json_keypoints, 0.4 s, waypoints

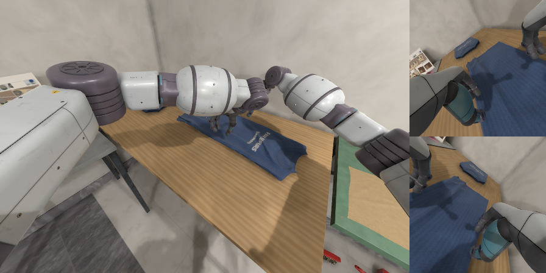R 948 -283 64, 5 -3 -100, 70 71 1, 41, tips 21 28 153, 30 89 155, 6 89 155. L 786 -129 64, 1 1 -100, -71 -71 -1, 40, tips 22 -28 153, 29 -88 155, 6 -89 155. Base. Head -4 40. Camera 259 -6 471, 76 -5 -64, -7 -100 0
{"right": {"points": [941.7, -278.7, 183.3, 926.8, -304.3, 63.1, 969.6, -261.1, 64.0], "thumb": [21.4, 27.6, 153.4], "index": [29.9, 88.6, 154.7], "middle": [5.8, 89.1, 154.9]}, "left": {"points": [784.9, -129.8, 183.8, 765.0, -150.2, 63.4, 807.5, -107.5, 64.3], "thumb": [21.6, -27.8, 153.4], "index": [29.4, -88.1, 154.7], "middle": [5.6, -88.6, 154.7]}, "base": [0.0, 0.0, 0.000], "head": [-0.067, 0.700]}

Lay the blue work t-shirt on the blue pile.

{"right": {"points": [942.4, -278.3, 143.9, 927.4, -304.0, 23.7, 970.4, -260.7, 24.6], "thumb": [21.6, 27.3, 153.5]}, "left": {"points": [784.8, -129.6, 144.4, 764.8, -150.2, 24.0, 807.6, -107.1, 24.8], "thumb": [21.7, -27.4, 153.4], "index": [29.4, -88.3, 154.7], "middle": [5.7, -88.8, 154.8]}, "base": [0.1, 0.2, 0.000]}
